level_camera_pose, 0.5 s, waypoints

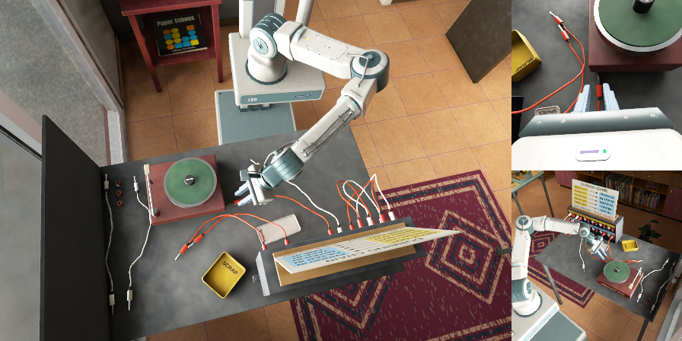R 2 965 300, -54 82 -17, -30 0 95, 23. Camera 1020, 5 93 38, 100 -5 0
R501741325446582483470500595023

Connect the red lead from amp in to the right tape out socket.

R500752326446582484471500596023
